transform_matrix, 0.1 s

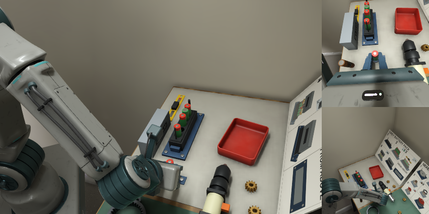R 436 -126 53, 42 58 -70, 81 -58 1, 17. Camera 385 -561 604, 10 77 -63, 97 -23 -13
matrix: 0.399 0.815 0.421 0.436 0.577 -0.580 0.576 -0.126 0.713 0.013 -0.701 0.053; gripper: 0.017

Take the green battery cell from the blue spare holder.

matrix: 0.399 0.815 0.421 0.436 0.577 -0.580 0.576 -0.126 0.713 0.013 -0.701 0.064; gripper: 0.011
